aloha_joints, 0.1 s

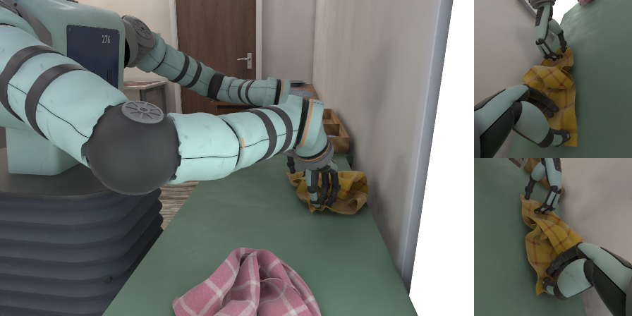R joints 66 36 -60 88 79 -61 22, 546 -20 11, 0 1 -100, 57 82 0, 7, tips 14 34 101, 17 51 103, 4 56 104. L joints 46 54 -44 107 76 -66 29, 510 159 13, 0 0 -100, -73 68 0, 32, tips 13 -17 104, 18 -61 105, 3 -61 105. Torso joints 223. Base. Camera 489 -668 297, -15 95 -29, 99 15 -1
[0.803, 0.946, -0.773, 1.864, 1.321, -1.159, 0.500, 0.39, 0.013, -0.017, 0.104, 0.018, -0.061, 0.105, 0.003, -0.061, 0.105, 1.145, 0.637, -1.056, 1.530, 1.383, -1.061, 0.392, 0.09, 0.014, 0.034, 0.101, 0.017, 0.051, 0.103, 0.004, 0.056, 0.104, 0.223, 0.000, 0.000, 0.000]

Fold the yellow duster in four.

[0.801, 0.943, -0.773, 1.863, 1.316, -1.156, 0.500, 0.07, 0.014, -0.036, 0.099, 0.018, -0.049, 0.103, 0.004, -0.055, 0.103, 1.145, 0.637, -1.056, 1.528, 1.383, -1.060, 0.390, 0.14, 0.013, 0.029, 0.103, 0.017, 0.052, 0.104, 0.003, 0.055, 0.103, 0.223, 0.000, 0.000, 0.000]
